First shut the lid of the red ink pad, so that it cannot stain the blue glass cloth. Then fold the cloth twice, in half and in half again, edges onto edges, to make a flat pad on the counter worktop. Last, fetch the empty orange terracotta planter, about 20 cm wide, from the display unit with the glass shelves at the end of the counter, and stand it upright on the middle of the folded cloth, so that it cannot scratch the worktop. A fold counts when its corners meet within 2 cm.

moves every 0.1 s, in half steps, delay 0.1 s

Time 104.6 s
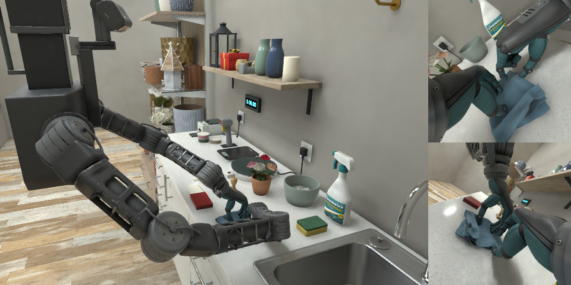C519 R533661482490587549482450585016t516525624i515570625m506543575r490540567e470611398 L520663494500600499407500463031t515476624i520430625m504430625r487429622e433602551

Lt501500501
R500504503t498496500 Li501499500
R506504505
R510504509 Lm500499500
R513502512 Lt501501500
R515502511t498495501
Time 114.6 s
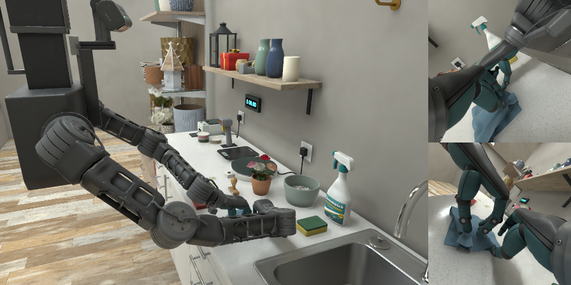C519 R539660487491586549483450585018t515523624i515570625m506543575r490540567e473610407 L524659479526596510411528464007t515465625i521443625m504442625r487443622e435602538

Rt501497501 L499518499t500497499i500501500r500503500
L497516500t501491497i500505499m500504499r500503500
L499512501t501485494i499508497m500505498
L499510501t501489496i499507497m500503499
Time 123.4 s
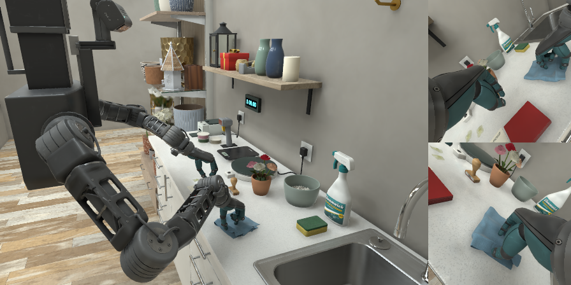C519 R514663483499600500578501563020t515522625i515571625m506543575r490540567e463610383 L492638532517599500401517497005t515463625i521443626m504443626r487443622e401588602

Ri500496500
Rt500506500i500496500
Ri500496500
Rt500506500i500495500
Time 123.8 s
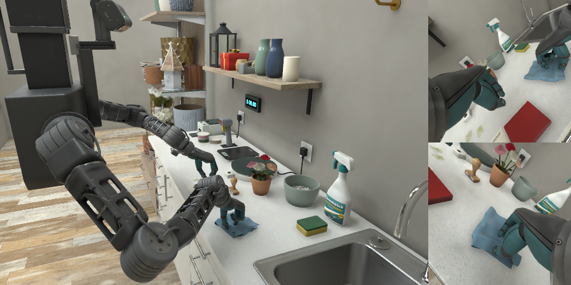C519 R514663483499600500578501563014t515526625i515567625m506543574r490540567e463610383 L492638532517599500402517497005t515463625i521443626m504443626r487443622e401588602

Rt500506499i500495500
R499506499t500507499i500495500
Ri501494500
Rt501505500i501494500
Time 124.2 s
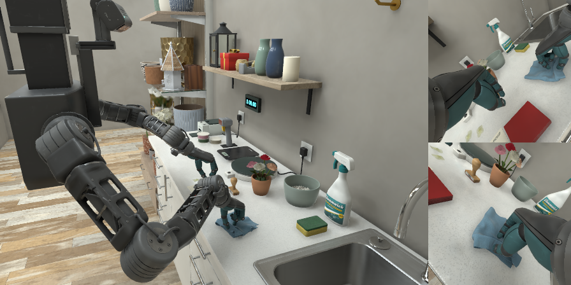C519 R514663483499600500578501563007t514531624i515563626m506543574r490540567e463610383 L492638532517599500402517497005t515463625i521443626m504443626r487443622e401588602

R497508500t501505500i501493500
Ri501493499
Rt501506500i501492499
Rt501506500i501492499
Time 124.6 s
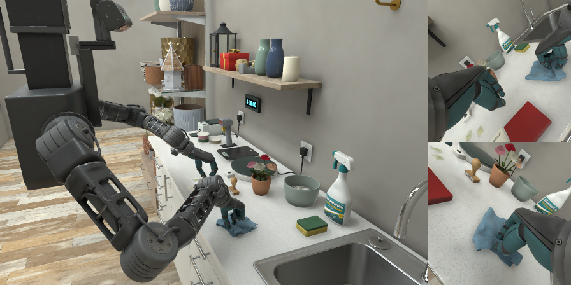C519 R514663484500600500578500563001t514534625i516557626m506543574r490540567e463610383 L492638532517599500402517497005t515463625i521443626m504443626r487443622e401588602

R499508499t501501499
Ri501494498
R499508499t501507498r500500499
Rt501515497i501490497m500500498r500500498
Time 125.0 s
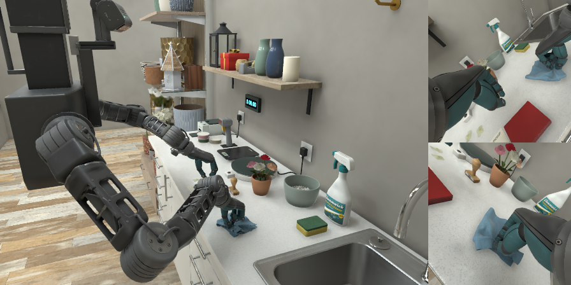C519 R514663484499600500578501563000t514534624i517551625m506543575r490540567e463610383 L492638532517599500402517497005t515463625i521443626m504443626r487443622e401588602

Rt502521494i502485494m500500497r500500497
Rt502521493i503482493m500500497r500500497
Rm500500497r500500497
Rm500500497r500500497
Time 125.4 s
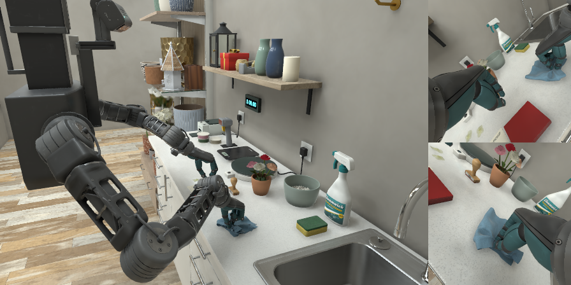C519 R514663484499600500578501563000t514537625i517552626m506543572r490540563e463610383 L492638532517599500402517497005t515463625i521443626m504443626r487443622e401588602

Rt502521492i502482492m500500497r500500497
Ri501482492m500500497r500500497
Rm500500497r500501497
Rm500500497r500501497
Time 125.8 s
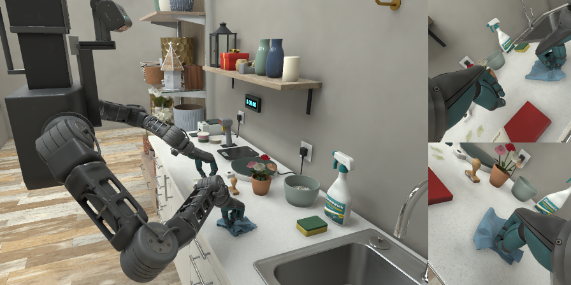C519 R514663484499600500578500563000t514538625i518552626m506544568r490540559e463610383 L492638532517599500402517497005t515463625i521443626m504443626r487443622e401588602

Rm500500497
R496502499501500499500m500500497r500501498
R493490496501502496500m500501498
R490476493503506494500r500501499
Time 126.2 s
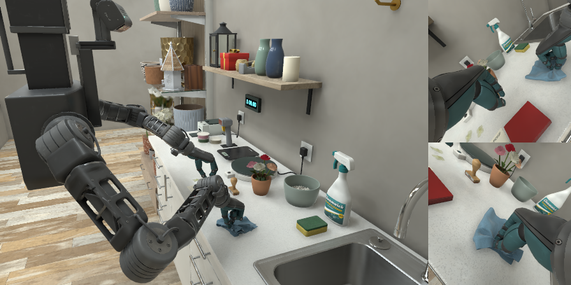C519 R514663483500600500578500563000t514538625i518552626m506544564r490542556e463610383 L492638532517599500402517497005t515463625i521443626m504443626r487443622e401588602

R490462491504508496500m500501499r500501499
R491462492504508496500
R493470493
R496482496501502499500
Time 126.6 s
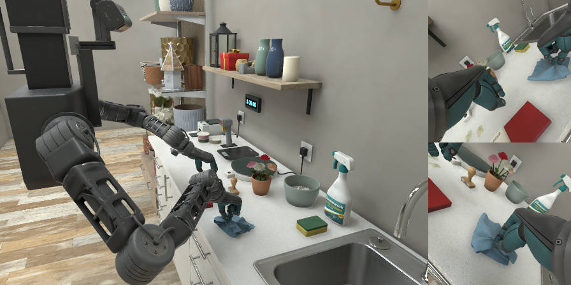C519 R512656482504600502581495559000t514538625i518552626m506545563r490543555e462609380 L492638532517599500402517497005t515463625i521443626m504443626r487443622e401588602

R499490499501502499500
hold
hold
hold
hold
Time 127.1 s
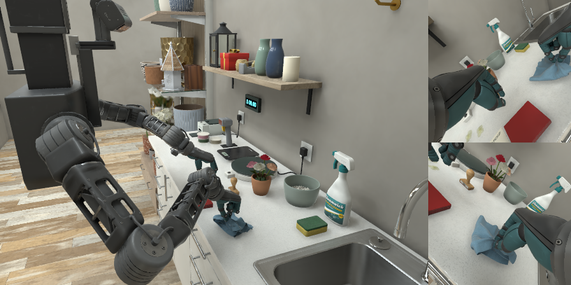C519 R511654481505600503581495558000t514538625i518552626m506545563r490543555e462608379 L492638532517599500401517497005t515463625i521443626m504443626r487443622e401588602

R506510505499496501500
R510518509497494503500
R516526512495490506500
R516532512495490506500
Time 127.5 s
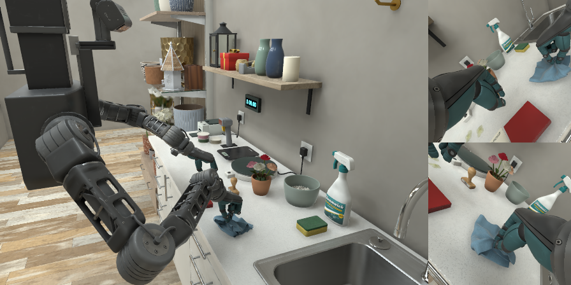C519 R513657483503600502580497560000t514538625i518552626m506545563r490543555e462609380 L492638532517599500401517497005t515463625i521443626m504443626r487443622e401588602

R512528508497494503500
R504522504
R500514500
hold
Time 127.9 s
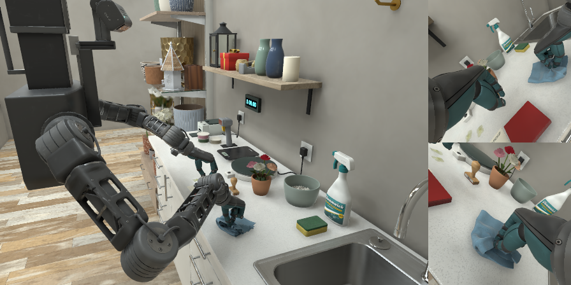C519 R515662484501600500577500563000t514538625i518552626m506545563r490543555e464610383 L492638532517599500401517497005t515463625i521443626m504443626r487443622e401588602

hold
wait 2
R500500500500498503500 L497498506500502500500
Rt502512495i500490495m500500503r500499503 L493494510
Rt501497499i498506499m500499506r500499505 L490492518500502500500
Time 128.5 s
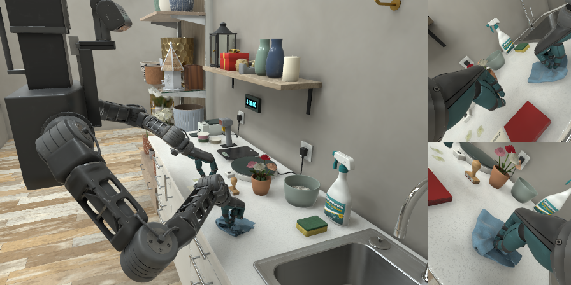C519 R515662484500600500577500564000t514538625i518552626m506545563r490543555e463610383 L491638532517599500401517498005t515463625i521443626m504443626r487443622e401588603

R500500500t501487500i498516500m500497509r500496507 L487492520500504500500
R500498500t501485500i498518500m500499505r500498507 L487492523500504500500
Rm500500503r500499506 L488490522500504500500
R501496499t500495500i499505500m500500502 L488490522
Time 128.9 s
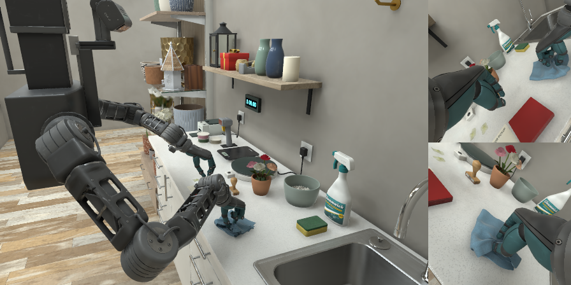C519 R515662484499600500577500564011t515528624i516565626m506542571r490540563e464610383 L489636536517599500401517500005t515463625i521443626m504443626r487443622e396586606

R500492500t500499500m500500502 L488490522500504500500
R500486500m500500502 L488492522
R500478500m500501502 L490492523500504500500
R500470497 L488490522
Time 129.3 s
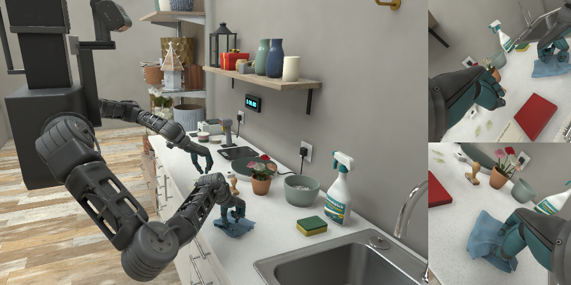C519 R515660484499600500577500564018t515523624i515571626m506543573r490540566e464609383 L487634541517599500402517503005t515463625i521443626m504443626r487443622e391584608

R500464500500498500500 L488490522500504500500
R499472504500488500500 L488492522
R499486507500476500500 L490492520500502500500
R498494509500468500500 L491494516500502500500
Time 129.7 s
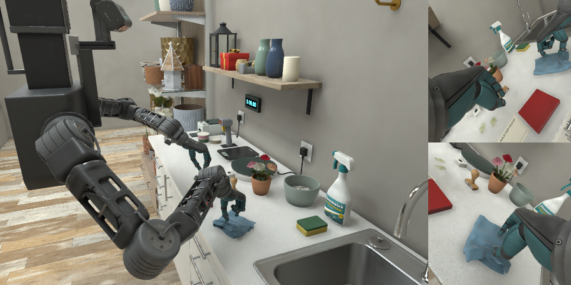C519 R515654484500600500574500567018t515524624i515571626m506544574r490540566e465607382 L484632546517599499402517505005t515463625i521443626m504443626r487443622e386581611

R499494510500464500500 L492496512500502500500
R501492511500462500500
R501494511500462500500
R498494511500462500500
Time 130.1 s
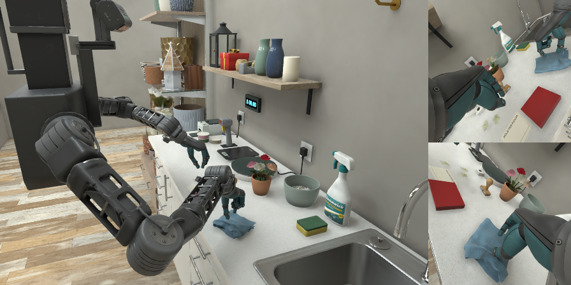C519 R514652486500600500555500583018t515524624i515571626m506544574r490540566e468604382 L483631548517598499402517506005t515463625i521443626m504443626r487443622e383580612

R496496513500464500500
R498498514499464499500
R499498516499462499500
R498498514497462500500
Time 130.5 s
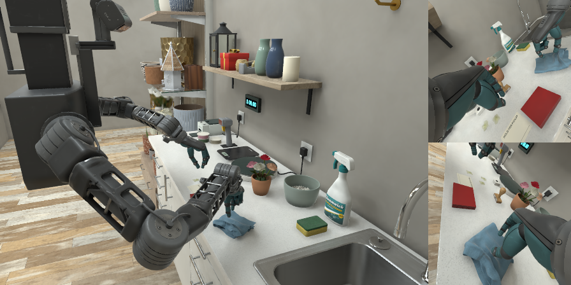C519 R514651489500600500531500595018t515524624i515571626m506544574r490540566e470602385 L483631548517599499402517506005t515463625i521443626m504443626r487443622e383580612

R498500514497462500500
R497502516497462500500
R498502514499462499500
R498504514499462499500
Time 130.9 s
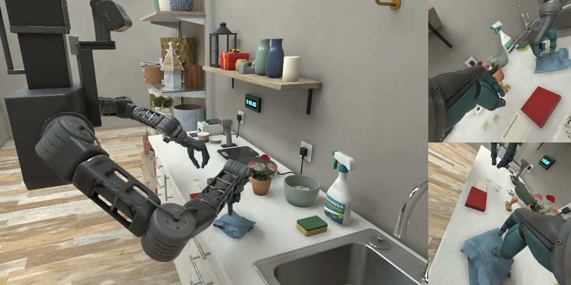C519 R514651492500600498503502600018t515524624i515571626m506544574r490540566e473602390 L483631548517599499402517506005t515463625i521443626m504443626r487443622e383580612

R498504514497464500500
R498504517497464500500e516494539
R497504519497462500500e518492540
R497506516496462499500
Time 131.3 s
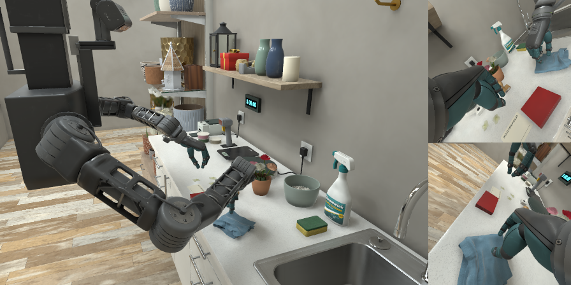C519 R513652496501600497475503597018t515524624i515571626m506544574r490540566e476602398 L483631548517599499402517506005t515463625i521443626m504443626r487443622e383580612

R497506516496462499500
R497504516497464500500
R498504517499468499500
R499504513499474499500
